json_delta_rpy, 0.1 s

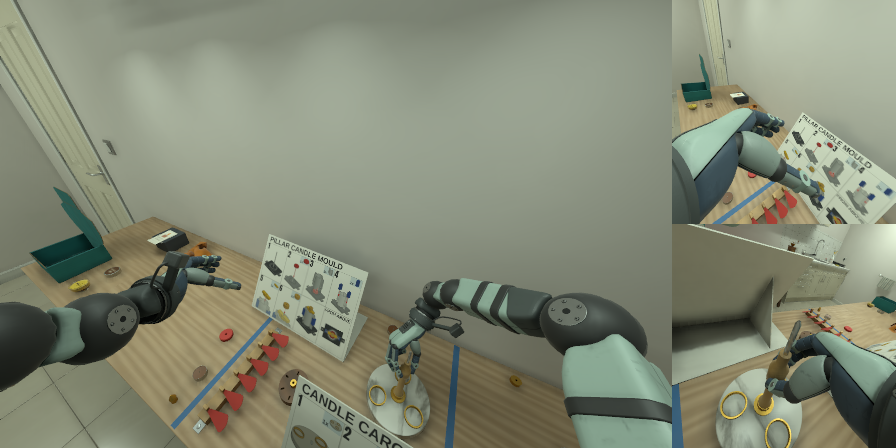R 446 -138 153, -52 -8 -85, -15 99 0, 19, tips 12 23 104, 20 54 105, 5 56 104, -9 35 48. L 453 252 440, 63 -55 -55, -66 -75 0, 81, tips 13 10 103, 18 -89 104, 3 -89 105, -11 -90 102. Base. Camera 144 9 747, 86 7 -51, 8 -100 0

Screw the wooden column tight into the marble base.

{"right": {"position": {"x": -0.6, "y": -0.5, "z": -0.1}, "rotation": {"roll": -0.1, "pitch": 0.1, "yaw": -9.9}, "grip": 0.05, "thumb": {"thumb_x": -0.1, "thumb_y": 3.0, "thumb_z": -1.1}, "index": {"index_x": -1.0, "index_y": -1.1, "index_z": -1.0}, "middle": {"middle_x": 0.0, "middle_y": -1.0, "middle_z": -1.0}}}
